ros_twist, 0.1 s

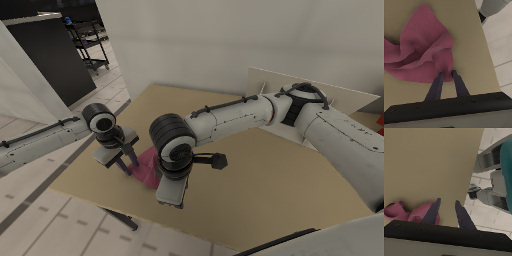R 307 -34 76, 2 -1 -100, -89 46 -2, 46. L 479 129 13, 2 -1 -100, -71 70 -3, 31. Base. Head -15 45. Camera 148 -22 503, 69 -19 -70, -26 -96 0

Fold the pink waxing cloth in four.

right_twist: {linear: {x: 0.000, y: 0.000, z: 0.000}, angular: {x: 0.00, y: 0.00, z: 0.00}}
right_gripper: {position: 0.046}
left_twist: {linear: {x: 0.003, y: 0.004, z: 0.001}, angular: {x: 0.00, y: 0.00, z: 0.00}}
left_gripper: {position: 0.002}
cmd_vel: {linear: {x: 0.000, y: 0.000}, angular: {z: 0.00}}
head: {pan: 0.00, tilt: 0.00}
